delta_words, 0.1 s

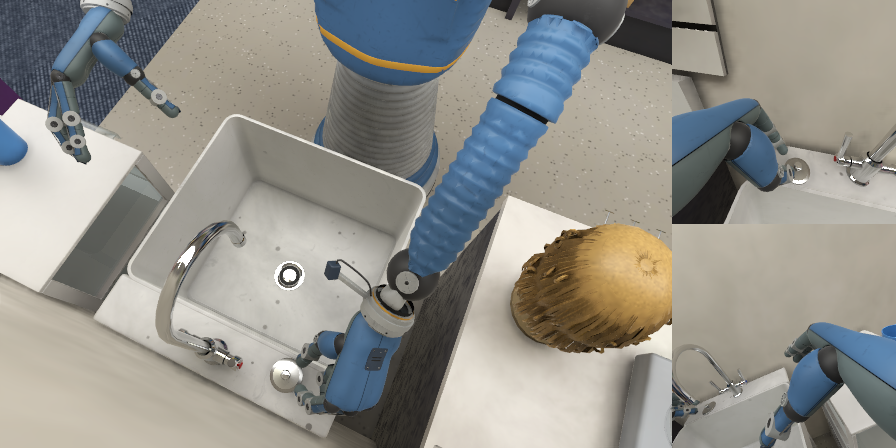R -408 680 476, 44 60 -67, -79 -8 -60, 154, tips 26 -17 196, 37 167 199, 7 168 200, -22 168 194. L -59 847 32, -57 82 0, 0 -1 100, 13, tips 26 -47 198, 29 -102 200, 11 -70 120, -19 -65 107. Camera 1771, 0 93 38, 100 0 0

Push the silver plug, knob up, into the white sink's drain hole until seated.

R right 0 tipaway 0 L left 31 down 19 near 2 tipnear 1 open 1t500500500i500500499m500500500r500500500
